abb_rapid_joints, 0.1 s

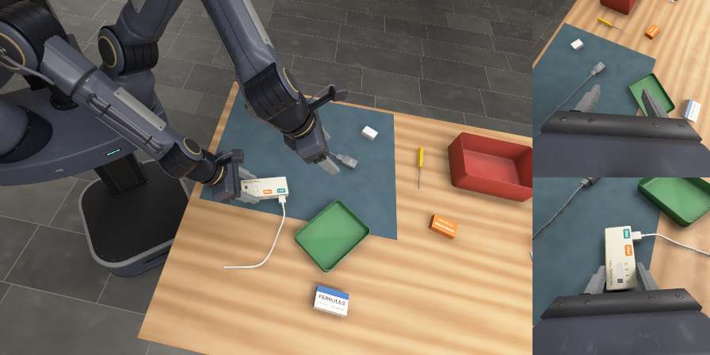R joints -61 77 -25 70 74 24 102, 465 344 20, 24 64 -73, 93 -37 -2, 54. L joints 20 25 11 85 112 -60 86, 541 483 187, 23 57 -79, 93 -37 0, 76. Torso joints 517. Camera 800 150 708, -43 30 -85, 48 87 6
T_ROB_R: MoveAbsJ [-60.7,77.0,-25.2,70.1,74.1,23.5,102.4], vmax, fine, tool0;
T_ROB_R: g_MoveTo 54.1;
T_ROB_L: MoveAbsJ [19.7,25.5,11.4,84.7,112.1,-60.1,86.4], vmax, fine, tool0;
T_ROB_L: g_MoveTo 75.9;
Set_torso [517.4];

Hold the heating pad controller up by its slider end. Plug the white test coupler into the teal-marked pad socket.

T_ROB_R: MoveAbsJ [-60.9,77.1,-25.5,70.0,73.8,23.8,102.9], vmax, fine, tool0;
T_ROB_R: g_MoveTo 65.2;
T_ROB_L: MoveAbsJ [19.7,25.5,11.4,84.7,112.2,-60.2,86.4], vmax, fine, tool0;
